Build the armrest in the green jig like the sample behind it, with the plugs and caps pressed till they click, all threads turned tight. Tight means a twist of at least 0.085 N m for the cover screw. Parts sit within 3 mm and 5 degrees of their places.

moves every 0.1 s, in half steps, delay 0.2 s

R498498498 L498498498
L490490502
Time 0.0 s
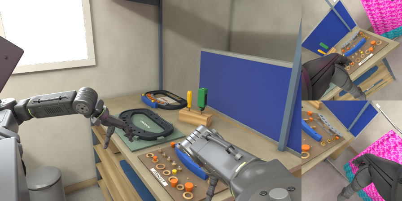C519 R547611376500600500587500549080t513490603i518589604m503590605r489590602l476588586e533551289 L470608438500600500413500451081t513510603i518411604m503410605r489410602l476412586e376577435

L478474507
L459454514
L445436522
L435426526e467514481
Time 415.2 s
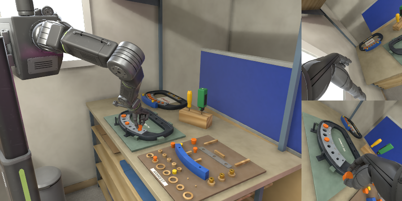C519 R484625513500600500543500590019t514522605i520553606m506554605r491536547l482535543e483533435 L371532633501600500426501433081t513510603i518411604m503410605r489410602l476412586e288519597

R472500559500446500500
R472502559500446500500
R472502559500446500500
R470504561502446500500
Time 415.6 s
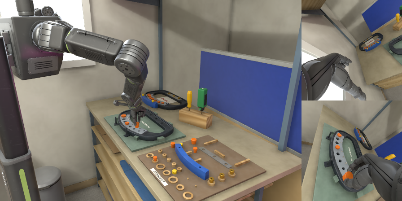C519 R480626522500600499516501599019t514522605i520553606m506554605r491536547l482535543e487532444 L371532633501600500426501433081t513510603i518411604m503410605r489410602l476412586e288520597

R472504561502446498500
R470504561504446496500
R470504563504448492500
R468506563506448492500
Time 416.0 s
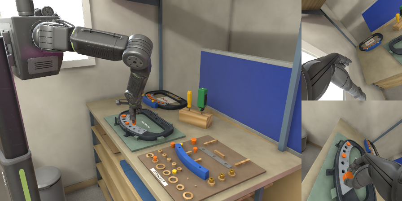C519 R475626532501600500487500599019t514522605i520553606m506554605r491536547l482535543e490529459 L371532633501600500426501433081t513510603i518411604m503410605r489410602l476412586e288520597

R468508565506448490500
R468508565506448490500t500512497m499495498
R468508565506446490500
R468508565508446490500
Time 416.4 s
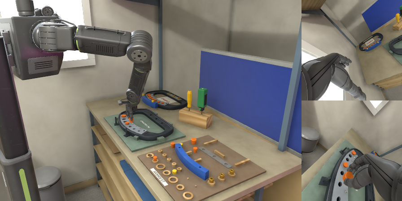C519 R470628544506600505456498590019t513522605i520553606m505554605r491536547l482535543e491527475 L371532633501600500426501433081t513510603i518411604m503410605r489410602l476412586e288520597

R466510563508448490500
R468510563508448490500
R468510563506448490500
R470514559506448490500
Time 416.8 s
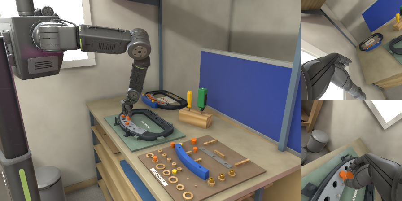C519 R466629553508599510436497576019t513522605i520553606m505554605r491536547l482535543e488526490 L371532633501600500426501433081t513510603i518411604m503410605r489410602l476412586e288520597

R472518553506448490500e465522571
R479528539508450490500
R485536523506454492500
R494530510504468494500
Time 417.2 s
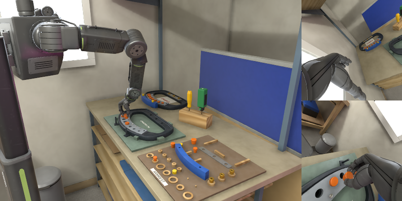C519 R462632562509598516417499556019t513522605i520553606m505554605r491536547l482535543e482528502 L371532633501600500426501433081t513510603i518411604m503410605r489410602l476412586e288520597

R496518502502482496500
hold
hold
hold
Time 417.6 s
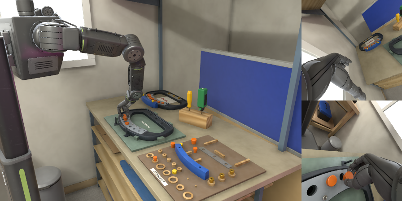C519 R461636564510598519410500543019t513522605i520553606m505554605r491536547l482535543e480532505 L371532633501600500426501433081t513510603i518411604m503410605r489410602l476412586e288520597

hold
hold
hold
R502498496
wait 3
R498506496496500498500e496506502
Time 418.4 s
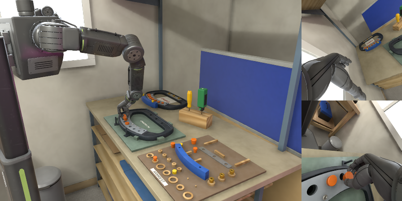C519 R461636564510598519410500543019t513522605i520553606m505554605r491536547l482535543e480532505 L371532633501600500426501433081t513510603i518411604m503410605r489410602l476412586e288520597

R496514494494500496500
R494516492492502496500
R494512490t499512497i500494498m500496499
R496506492490500502500e494506510
R500504496484500507500e487510518
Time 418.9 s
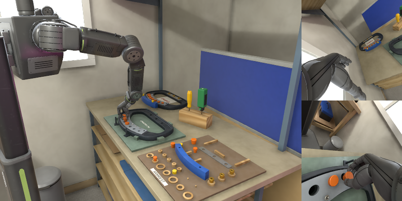C519 R460638563512598516410503544019t513522605i520553606m505554605r491536547l482535543e479533506 L371532633501600500426501433081t513510603i518411604m503410605r489410602l476412586e287519597

R504506504473500513500e475520531
R506508510467500517500t502511497m500494498
R506514510469500513500e463538535
R504518506480500509500
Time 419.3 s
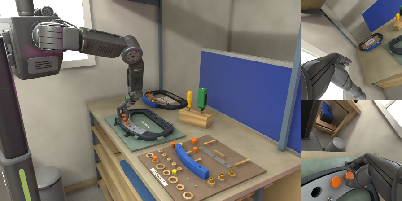C519 R460639563507599508410504543018t511523605i521552606m505555606r491536547l482535543e476535509 L371532633501600500426501433081t513510603i518411604m503410605r489410602l476412586e288520597

R504516502
hold
hold
R504508500i497492498
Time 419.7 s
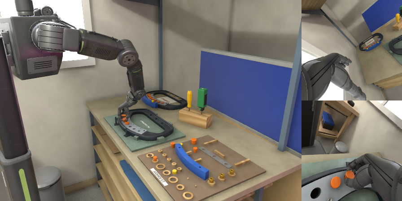C519 R460640563502600496410504543018t513523604i522553606m505555605r491536547l482535543e473539512 L370532633501600500426501433081t513510603i518411604m503410605r489410602l476412586e288519597

R504508500500500500500
hold
hold
Rt500506498i499495498m500496498
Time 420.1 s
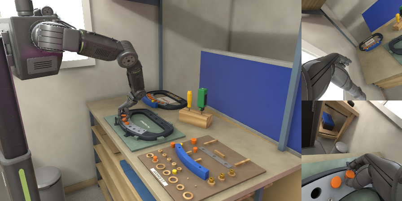C519 R460641563502600496410504543018t513524604i521554606m505555605r491536547l482535543e473540512 L370532633501600500426501433081t513510603i518411604m503410605r489410602l476412586e288519597

Rt500501500i501501500m500501500
Rt500498500i501504501m500503501
Rt500498500i501505501m500504501
Rt500497500i500505500m500504500
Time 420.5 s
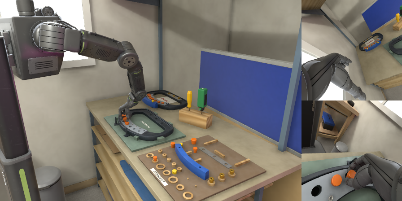C519 R461641564502600496410504543015t513524604i520551605m505553605r491536547l482535543e473540512 L371532633501600500426501433081t513510603i518411604m503410605r489410602l476412586e288520597

Rt500497500i500505500m500504500
Rt500494500i500508500m500506500r500499501l500500501
Ri500510500
Rm501505500r500498505l500498504
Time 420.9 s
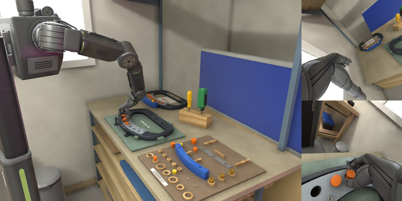C519 R461641564502600496410504543023t513521604i520556606m505558605r491536547l482535543e473540512 L371532633501600500426501433081t513510603i518411604m503410605r489410602l476412586e288520597

Ri499506499m501504500r500499504l500499503
Ri499500500l501499505
Ri500498500r500500502
R500496498i500497500l501499503
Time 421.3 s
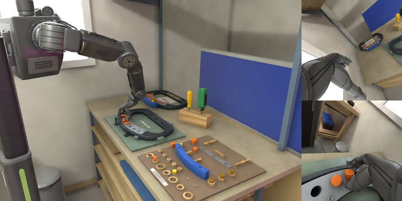C519 R461641564502600496410504543034t513517604i520565605m505563605r492534551l481534546e473540512 L371532633501600500426501433081t513510603i518411604m503410605r489410602l476412586e288520597

R500486498r500500502
R500474498e512486490
R500460496m500499500r500500502l500500501e521474485
R498454496t499500501m500498500e525472477
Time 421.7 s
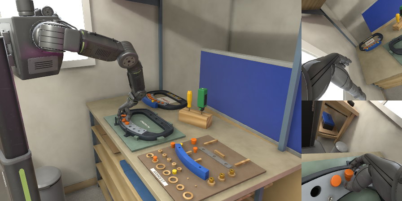C519 R461640564502600496410504543034t513516604i520563605m506564605r492534553l482533549e473539512 L371532633501600500426501433081t513510603i518411604m503410605r489410602l476412586e288520597

R500462496
Rr500500501
hold
hold
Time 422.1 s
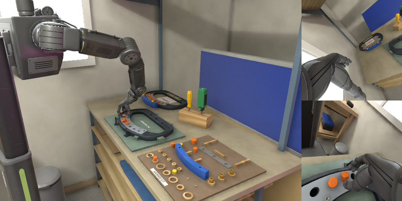C519 R461634564502600496410504543033t512516605i520562605m506562605r492534555l482533550e477535509 L371532633501600500426501433081t513510603i518411604m503410605r489410602l476412586e288520597

hold
hold
R496500494508508490500
R492500492517518483500e521482475
R488500492525524475500e525472469
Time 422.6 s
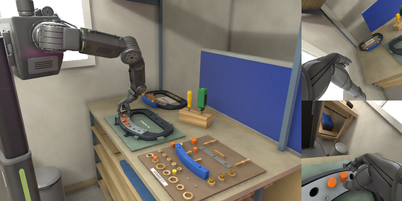C519 R461634564502600496410504543033t512516605i520562605m506562605r492534555l482533550e477534508 L371532633501600500426501433081t513510603i518411604m503410605r489410602l476412586e288520597

R484498491529528473500
R484498491531528471500
R484498489531528471500
R486498491533528471500e506488492
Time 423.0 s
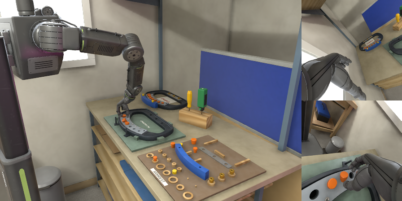C519 R459634563517598509418509556033t512516605i520562605m506562605r492534555l482533550e481530504 L371532633501600500426501433081t513510603i518411604m503410605r489410602l476412586e287519597

R486500491531528471500e507504486
R488502490531528469500e507526478
R488502488529528469500e505540474
R488502488529528469500e503558466
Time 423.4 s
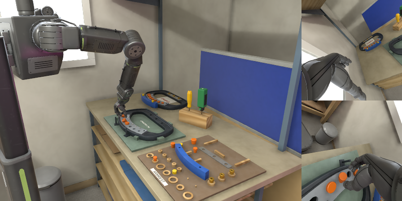C519 R458634563531593520427510568033t512516605i520562605m506562605r492534555l482533550e482529503 L371532633501600500426501433081t513510603i518411604m503410605r489410602l476412586e287519597

R488502490529528471500e501564462
R490500492521520479500e499554470
R494500494513512486500
hold
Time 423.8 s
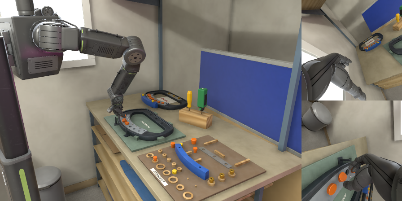C519 R456634562550582528441509580033t512516605i520562605m506562605r492534555l482533550e482537498 L371532633501600500426501433081t513510603i518411604m503410605r489410602l476412586e288519597

hold
R500498498
hold
R500500498t500501500i500499500
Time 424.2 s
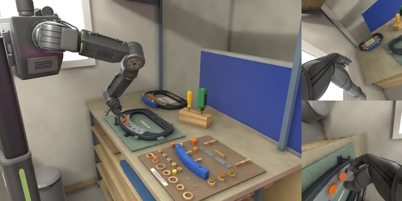C519 R456634562553580528443509582033t512516605i520562605m506562605r492534555l482533550e482539497 L371532633501600500426501433081t513510603i518411604m503410605r489410602l476412586e288520597

R502510498e498516492
R506522498e497530482
R508528500e495538478
R510526500502500498500e493536480
R510522502e493532484
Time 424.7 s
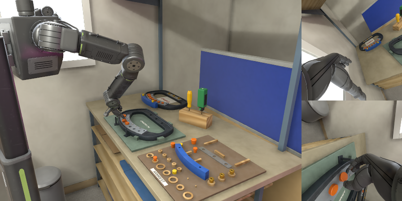C519 R457637562553580528443509581032t512517605i520561605m506562605r492534555l482533550e482542495 L371532633501600500426501433081t513510603i518411604m503410605r489410602l476412586e288520597

R510518502e495526486
R508512502e496518490
R504506500500500500500e498510494
hold
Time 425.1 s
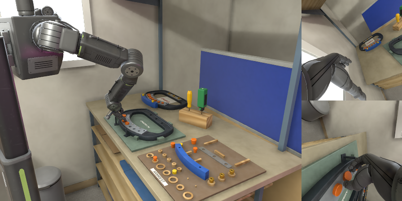C519 R458640563554579529443509582032t512517605i520561605m506562605r492534555l482533550e481547492 L371532633501600500426501433081t513510603i518411604m503410605r489410602l476412586e288520597

hold
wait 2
Rt500506500i500496500m500495500
hold
R500500496t500506500i500496500m500495500
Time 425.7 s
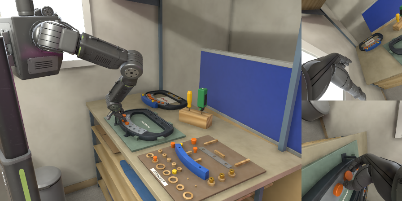C519 R459640563554579529443509582030t512518605i520561605m506561605r492534555l482533550e481547492 L371532633501600500426501433081t513510603i518411604m503410605r489410602l476412586e288519597

Rt500506500i500496500m500495500
Rt500500499i500496500m500495500
Rt501502499i500499500m500499500
Rt501507498i500499499m500498499
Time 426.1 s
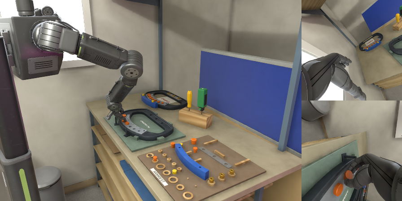C519 R459640563554579529443509582021t512522605i520557605m506556606r492534555l482533550e481547492 L371532633501600500426501433081t513510603i518411604m503410605r489410602l476412586e288519597

Rt501513497i500498499m500497498r500500497l500500498
Rt501514497i500496499l501500498
Rt501512497m499495498
Rr500500498l501500498
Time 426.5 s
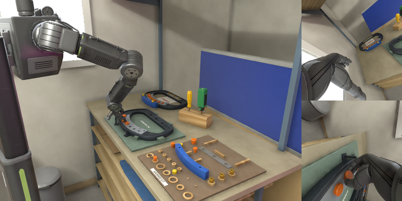C519 R459640563554579529443509582020t512524604i520557605m506556605r492534554l482533549e481547492 L371532633501600500426501433081t513510603i518411604m503410605r489410602l476412586e288519597

Rt502510497i499495499r500500498
Rr500500498l500500498
hold
Rr500500498l500500498
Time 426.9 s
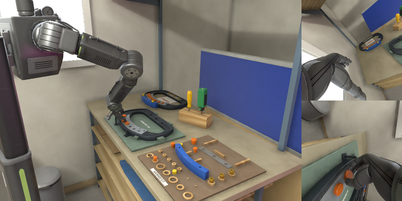C519 R459640563554579529443509582019t512524604i520557605m505556605r492534551l483533547e481547492 L371532633501600500426501433081t513510603i518411604m503410605r489410602l476412586e288520597

R500494498t501507498i500497499m500497499r500500498
R500486498l500501498
R502478498498500504500r500501499e508490488
R504478498496500510500t500507499e511490480
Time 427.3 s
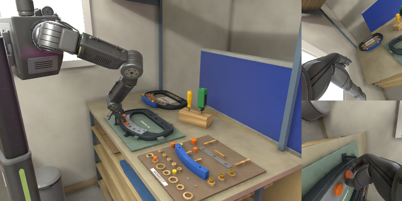C519 R459640563554579529443509582020t513524604i520557605m505556605r492534549l482533545e481547492 L371532633501600500426501433081t513510603i518411604m503410605r489410602l476412586e288520597

R506482500491500520500e513488478
R508486500489500530500e512480488
R510488502485498537500e512470502
R510490502485498539500e509460516
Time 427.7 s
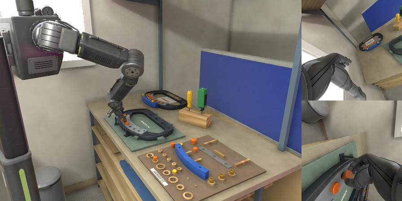C519 R459637563549583526442508581020t512524605i520557605m505556605r492535549l482534544e483545489 L371532633501600500426501433081t513510603i518411604m503410605r489410602l476412586e288520597

R510492502482498541500e505458528
R510492502482500541500
R510492500485500535500
R508492500491500524500
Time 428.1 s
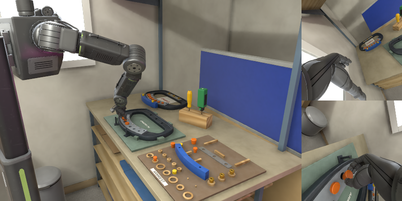C519 R460636563528594517440503580020t512524605i520557605m505556605r492535549l482534544e484539492 L371532633501600500426501433081t513510603i518411604m503410605r489410602l476412586e288519597

hold
hold
hold
hold
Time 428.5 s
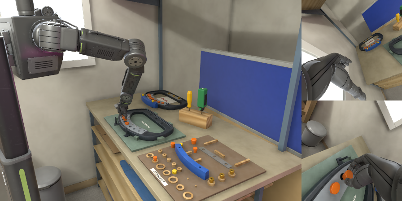C519 R461636563518597514440500580020t512524605i520557605m505556605r492535549l482534544e484536494 L371532633501600500426501433081t513510603i518411604m503410605r489410602l476412586e287519597

hold
R500506496500500504500
R502512496502500506500
R500514494
R498510494
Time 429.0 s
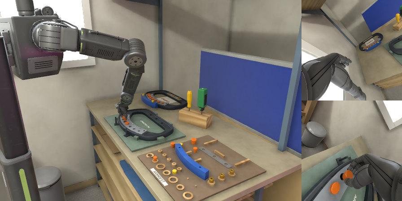C519 R461637563516598514440499580020t512524605i520557605m505556605r492535549l482534544e484537494 L371532633501600500426501433081t513510603i518411604m503410605r489410602l476412586e287519597

R496506494498500506500
R496504496494500510500
R502504498487500520500
R506504502481500525500
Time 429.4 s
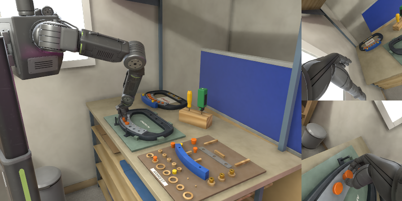C519 R460638563513598513440498580020t512524605i520557605m505556605r492535549l482534544e483538494 L371532633501600500426501433081t513510603i518411604m503410605r489410602l476412586e287519597

R510504504481500527500
R512506506483500523500
R508510502
R506512500494500508500e487512516
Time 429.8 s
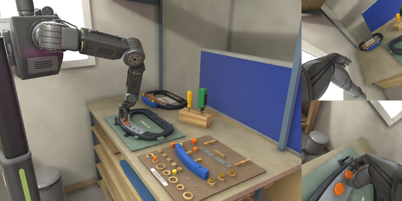C519 R461639563499600503440497580020t512524605i520557605m505556605r492535549l482534544e481535502 L371532633501600500426501433081t513510603i518411604m503410605r489410602l476412586e287519597

R502510498e494516504
hold
hold
hold
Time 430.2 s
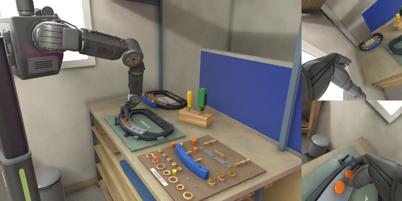C519 R462641564497600501441497580020t512524605i520557605m505556605r492535549l482534544e479537504 L371532633501600500426501433081t513510603i518411604m503410605r489410602l476412586e287520597

hold
hold
Rt500504499i499498499m500498499
Rt499500500i500499500m500499500
Rt500499500i500501500m500501500
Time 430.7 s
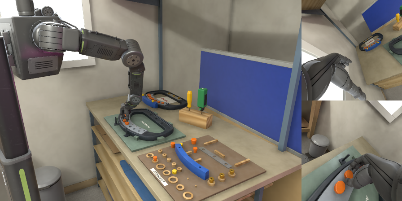C519 R462641564497600501441497580020t512524605i520557605m505556605r492535549l482534544e479537503 L371532633501600500426501433081t513510603i518411604m503410605r489410602l476412586e288520597

Rt500498500i500502500m500502500
Rt500498500i500503500m500503500
Rt500497500i500503500m500503500
Rt501494500i500504500m500504500r500500502l500500501
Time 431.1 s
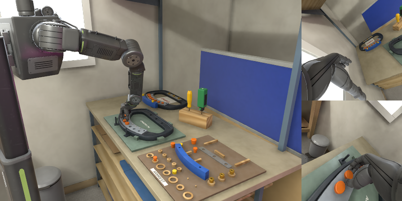C519 R462641564497600501441497580023t512522605i520558605m505558605r492535549l482534544e479537503 L371532633501600500426501433081t513510603i518411604m503410605r489410602l476412586e288520597

Rt501495500i500502500r500500503l500499503
hold
hold
Rt502497500r500500502l501499502
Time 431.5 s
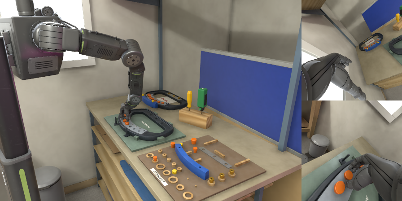C519 R462641564497600501441497580031t511519605i520562605m505562605r492534551l482533546e479537504 L371532633501600500426501433081t513510603i518411604m503410605r489410602l476412586e288520597

Rt502496500
R500492496
R500482496r500500502l500500501
R500468496t502495500
